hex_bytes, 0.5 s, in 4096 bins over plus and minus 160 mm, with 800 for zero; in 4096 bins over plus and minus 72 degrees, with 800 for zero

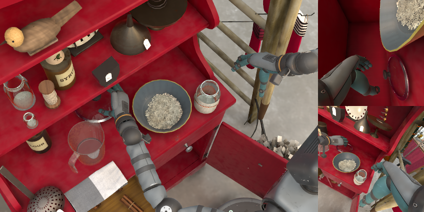R 318 1142 647, -19 97 -13, -64 -2 77, 96, tips 15 -12 123, 21 106 124, 4 107 126, -12 107 122, -28 105 102. L -142 1333 668, -72 55 41, -32 26 -91, 66, tips 15 -6 125, 21 -87 125, 4 -88 125, -13 -88 121, -27 -86 110. Camera 1446, 3 90 44, 100 -3 0

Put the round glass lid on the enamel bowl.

7F68027FF8008008000008008008008008008008008008008008008008008008008527269AC7FA70691C4EE800800800800800800800800800800800800800800800
